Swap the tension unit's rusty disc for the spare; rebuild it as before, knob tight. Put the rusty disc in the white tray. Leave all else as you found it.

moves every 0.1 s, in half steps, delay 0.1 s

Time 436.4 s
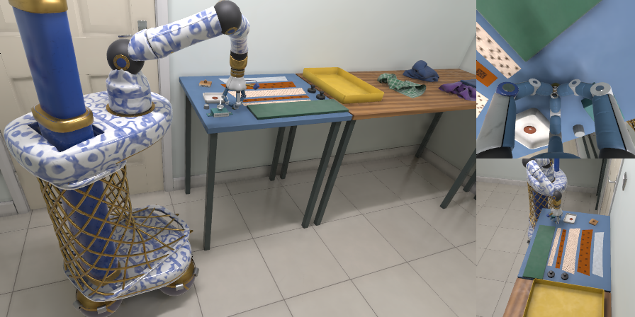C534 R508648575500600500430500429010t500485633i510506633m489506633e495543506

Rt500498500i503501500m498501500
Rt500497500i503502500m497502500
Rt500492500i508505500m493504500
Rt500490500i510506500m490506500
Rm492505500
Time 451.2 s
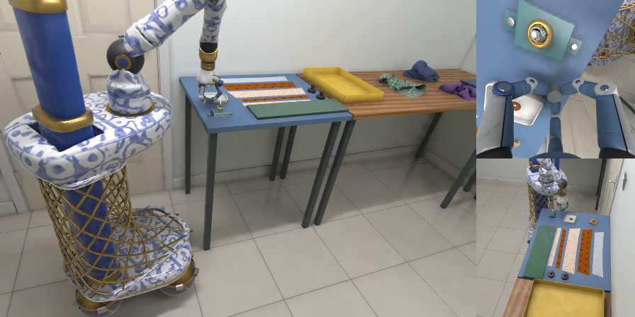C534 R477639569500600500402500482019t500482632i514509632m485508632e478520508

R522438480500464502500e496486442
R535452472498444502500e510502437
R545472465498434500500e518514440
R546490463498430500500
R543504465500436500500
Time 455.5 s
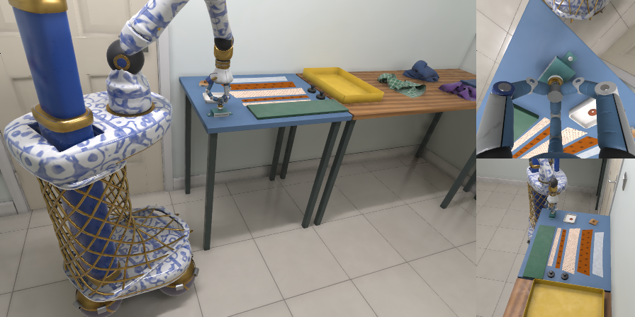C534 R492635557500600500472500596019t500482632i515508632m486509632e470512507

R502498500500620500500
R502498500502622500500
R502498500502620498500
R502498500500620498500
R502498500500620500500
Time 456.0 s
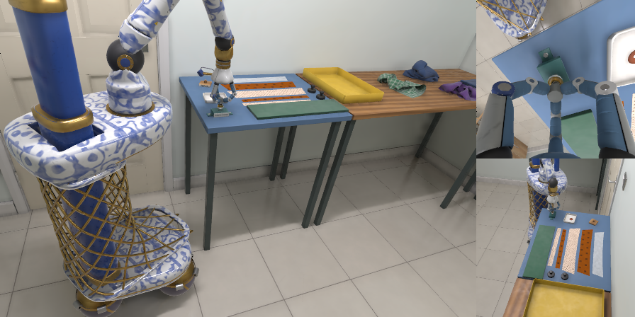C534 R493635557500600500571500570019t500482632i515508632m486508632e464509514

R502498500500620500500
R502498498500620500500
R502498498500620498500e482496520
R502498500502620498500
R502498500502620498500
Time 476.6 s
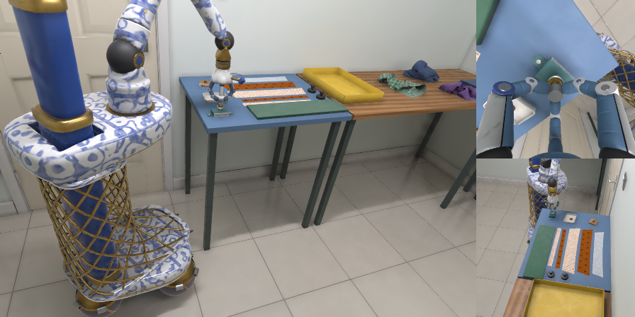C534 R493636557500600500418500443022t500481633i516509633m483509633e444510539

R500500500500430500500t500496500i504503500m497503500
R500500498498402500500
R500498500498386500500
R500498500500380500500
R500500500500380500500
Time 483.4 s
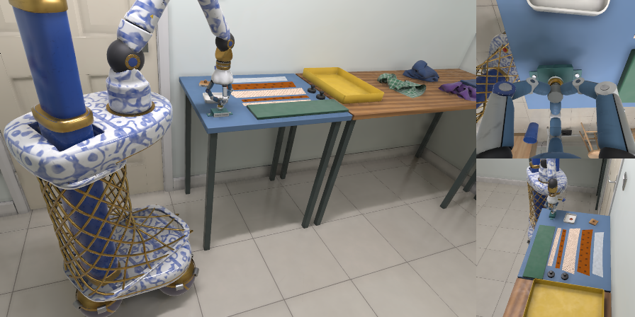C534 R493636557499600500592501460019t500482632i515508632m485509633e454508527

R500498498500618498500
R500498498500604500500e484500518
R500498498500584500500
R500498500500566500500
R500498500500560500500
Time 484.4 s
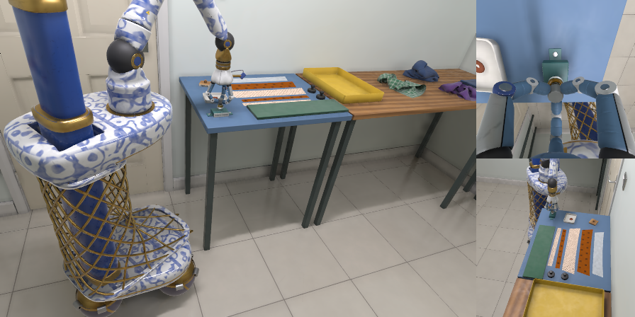C534 R493636557500600500471500404019t500483632i516507632m486511633e447509536

R500498500500560500500
R500498500500560500500i487499492m509490492
R500498500500560500500
R500498500500560500500t500507496i486499492m509489491
R500500500500560500500t500508495i485498491m510487490
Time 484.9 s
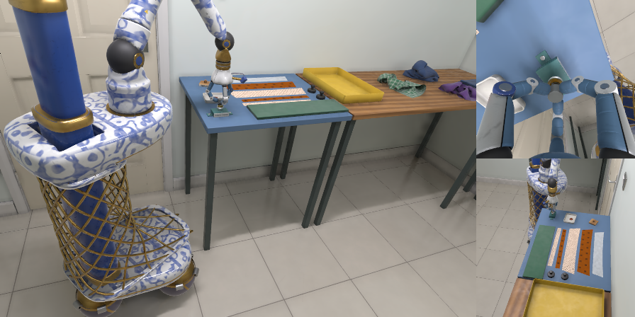C534 R493636557500600501426500433019t500483632i516506632m487512632e444511540

R500500500500562500500t500509494i483498489m512486488e475514531
R500500500500562500500t500510494i482498489e463522546
R500498500500546500500e466522542
R500498502500524500500m512485488
hold
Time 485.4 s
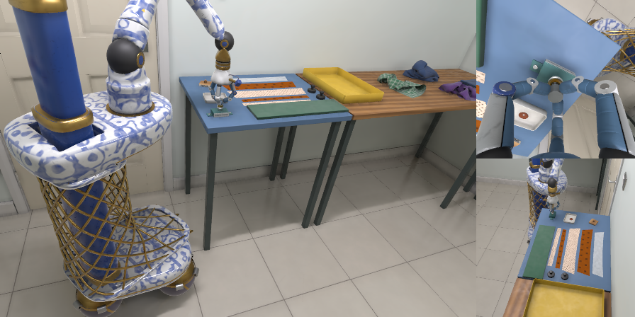C534 R493636557500600500403500474019t500483632i516506632m487512632e437515548

R500500500500498500500
Ri481499489
hold
Ri481499488m511484487
hold
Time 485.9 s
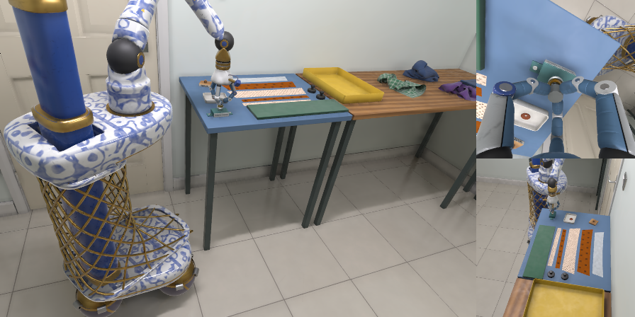C534 R493636556500600500403500474019t500483632i516507632m486512632e437515548

Rt500506496i488497493m509491492
R500500500500504500500t500502499i497499499m502497499
R500500500500508500500t500499500i501500500m500501500e493506509
R500500500500508500500t500498500i501501500m499501500e489510513
R500500500500508500500t500498500i502502500m498501500e489510513
R500500500500508500500t500497500i502502500m497501500e491508513
R500496500500506500500t500493500i506505500m493502500e489506511
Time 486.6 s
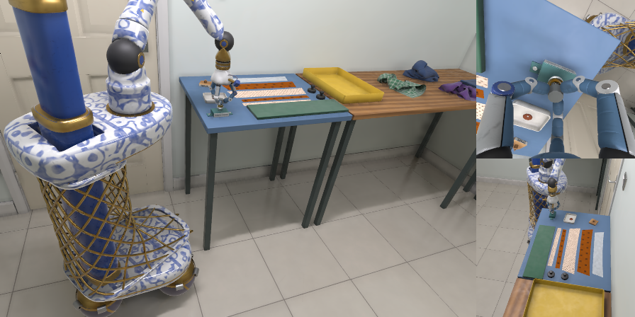C534 R493636556500600500402500480023t500481632i518507632m485513633e435516551

R500486500500504500500t500488501i510507500m489504500e485502508
R500470498t500487505i513510506m485505506e476498502
R500454498t500485511i514510512m484506512e466496503
R500438500t500486513i513509513m486506513e454496505
R498416500t500490509e444498506
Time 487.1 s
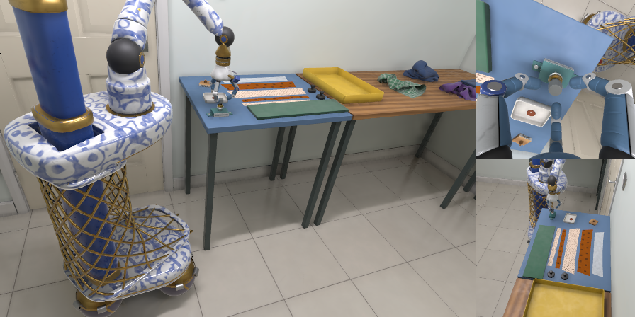C534 R493629556500600501402500482060t500463640i533519641m467519641e428516552

R494400497e436500507
R485390488t500497502e430504507
R474400479t500499499e431510509
R456430466498500502500t500500499e434508501
R447464457e440510500
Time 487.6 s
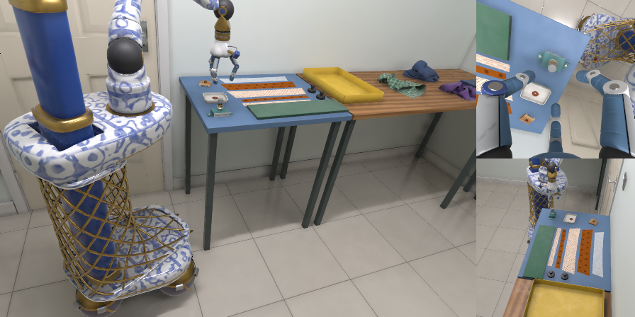C534 R489604553501600501402501482074t500455647i539523646m461522647e410516553

R452486459e450514503
R465496471
R482502486
hold
hold
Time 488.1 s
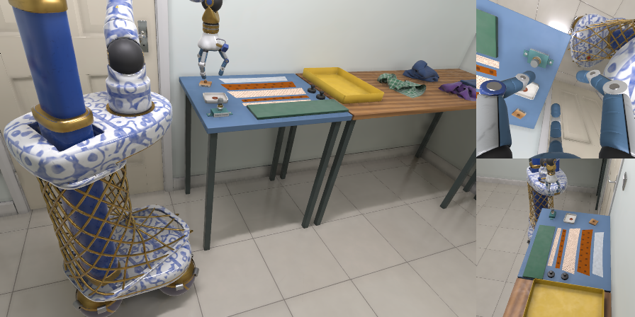C534 R480601546500600501402500482074t500455646i539523647m461522647e402518552

hold
R500500500500502500500
hold
hold
hold
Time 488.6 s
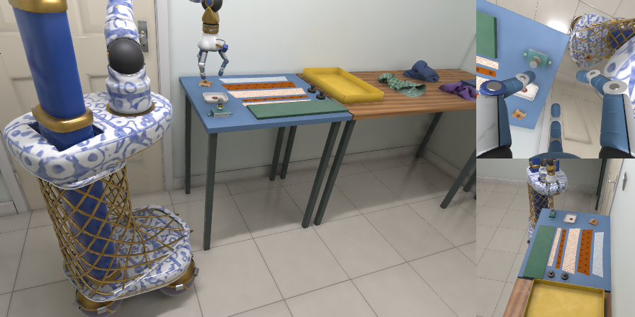C534 R480601546500600500401500483074t500455646i539523647m461522647e402518552

hold
hold
hold
hold
hold
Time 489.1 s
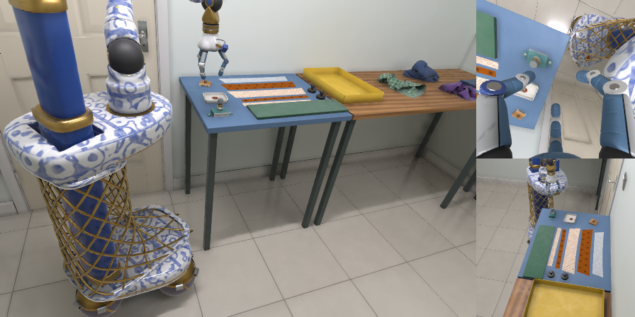C534 R480601546500600500401500483074t500455646i539523647m461522647e402518552

hold
hold
hold
hold
hold
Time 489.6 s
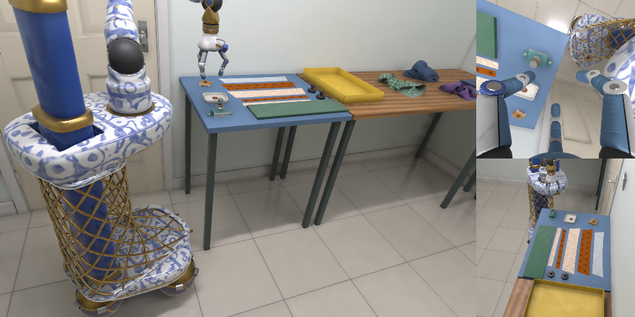C534 R480601546500600500401500483074t500455646i539523647m461522647e402518552

done
